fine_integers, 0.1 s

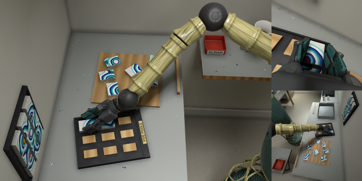R 921 249 45, 64 48 -60, 59 -80 0, 58. Base. Camera 375 908 1384, 26 -55 -80, -90 -44 1
92091,24915,4529,-24556,-8056,-12218,5827,0,0,0

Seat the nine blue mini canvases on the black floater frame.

92112,24903,5002,-24555,-8066,-12218,5829,19,0,-1
